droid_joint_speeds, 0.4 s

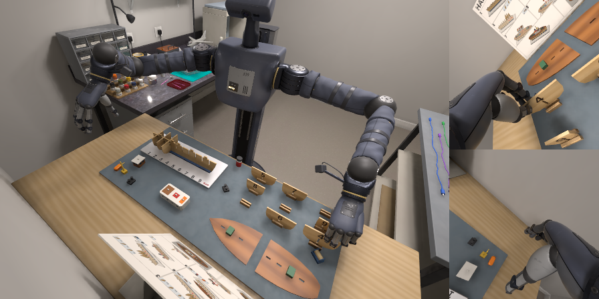R joints 77 51 -52 94 -119 88 -147, 618 -304 234, 0 0 -100, 100 0 0, 96, tips 15 -12 123, 21 106 124, 4 106 125, -13 107 122, -28 104 102. L joints 89 83 -97 93 74 -38 7, 566 516 88, 14 16 -98, -98 15 -12, 1, tips 15 -38 125, 24 -54 126, 7 -53 126, -10 -40 66, -22 -39 60. Torso joints 619. Base. Camera 963 327 671, -67 -30 -67, -45 89 6

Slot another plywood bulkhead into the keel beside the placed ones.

[-0.02, -0.02, 0.03, -0.01, -0.02, 0.02, -0.01, 0.00, 0.000, 0.000, 0.000, 0.000, 0.000, 0.000, 0.000, 0.000, 0.000, 0.000, 0.000, 0.000, 0.000, 0.000, 0.000, 0.40, 0.00, 0.02, 0.44, 0.24, -0.39, -0.20, 1.00, 0.003, -0.020, -0.008, -0.002, 0.014, -0.007, -0.001, 0.013, -0.007, 0.000, 0.000, -0.011, 0.004, 0.000, -0.008, -0.001, 0.000, 0.000, 0.000]
